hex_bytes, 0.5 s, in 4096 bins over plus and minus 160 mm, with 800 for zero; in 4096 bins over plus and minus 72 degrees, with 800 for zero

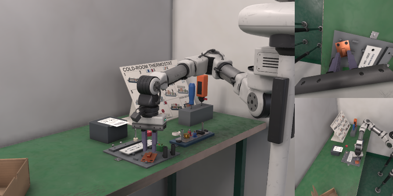R 5 436 1168, 1 100 -1, -95 1 32, 22. Base. Camera 1284, 0 21 98, 100 1 0

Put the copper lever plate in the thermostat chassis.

80E8098AD8008007F2CCE800800800
